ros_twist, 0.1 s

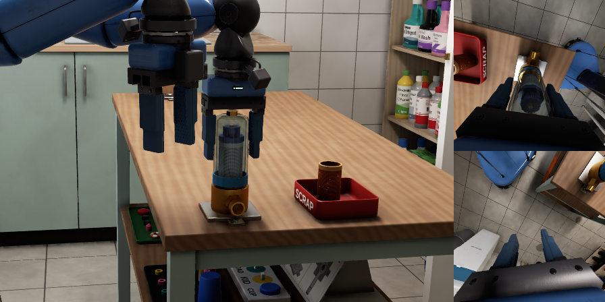R 498 -154 187, 2 0 -100, 55 84 1, 47. L 552 114 108, 0 0 -100, -93 -36 0, 66. Base. Camera 669 -1082 408, -10 96 -24, 99 11 3

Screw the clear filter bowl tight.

right_twist: {linear: {x: 0.000, y: 0.000, z: 0.000}, angular: {x: 0.00, y: 0.00, z: 0.00}}
right_gripper: {position: 0.047}
left_twist: {linear: {x: 0.000, y: 0.000, z: 0.000}, angular: {x: 0.00, y: 0.00, z: -0.12}}
left_gripper: {position: 0.044}
cmd_vel: {linear: {x: 0.000, y: 0.000}, angular: {z: 0.00}}
